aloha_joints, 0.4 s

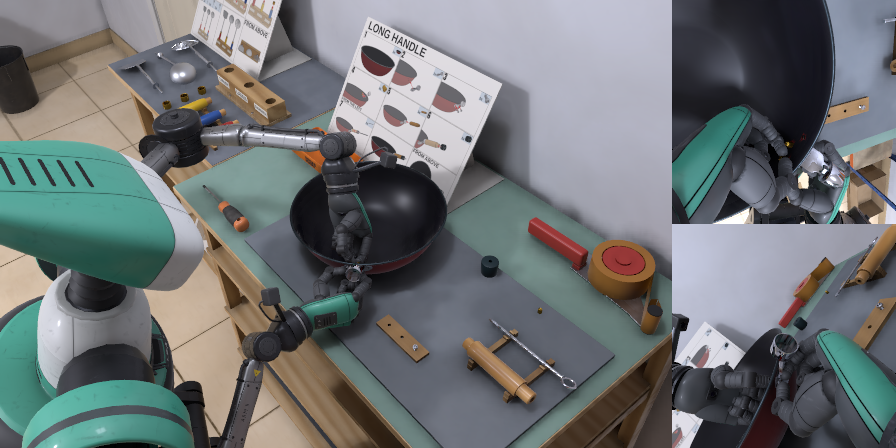R joints 19 5 -51 121 -47 -43 134, 499 128 85, 53 85 -3, 85 -53 -3, 0, tips 17 36 106, 19 54 109, 7 44 67, -10 41 59, -21 40 54. L joints 98 61 -78 101 117 -80 82, 498 133 87, -51 -77 -38, -46 -12 88, 0, tips 18 -36 106, 19 -55 108, 6 -45 63, -10 -42 56, -22 -42 51. Torso joints 110. Base. Camera 298 -659 952, 17 71 -68, 95 -30 -8
[1.718, 1.064, -1.355, 1.756, 2.036, -1.396, 1.434, 0.00, 0.018, -0.036, 0.106, 0.019, -0.055, 0.108, 0.006, -0.045, 0.063, -0.010, -0.042, 0.056, -0.022, -0.042, 0.051, 0.339, 0.092, -0.894, 2.113, -0.816, -0.758, 2.342, 0.00, 0.017, 0.036, 0.106, 0.019, 0.054, 0.109, 0.007, 0.044, 0.067, -0.010, 0.041, 0.059, -0.021, 0.040, 0.054, 0.110, 0.000, 0.000, 0.000]

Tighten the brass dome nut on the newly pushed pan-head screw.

[1.788, 0.969, -1.411, 1.658, 2.057, -1.569, 1.670, 0.01, 0.018, -0.034, 0.106, 0.019, -0.057, 0.108, 0.006, -0.045, 0.064, -0.010, -0.042, 0.056, -0.021, -0.041, 0.052, 0.342, 0.092, -0.894, 2.115, -0.812, -0.761, 2.338, 0.00, 0.019, 0.040, 0.105, 0.019, 0.051, 0.107, 0.007, 0.044, 0.066, -0.011, 0.042, 0.058, -0.021, 0.041, 0.053, 0.110, 0.000, 0.000, 0.000]
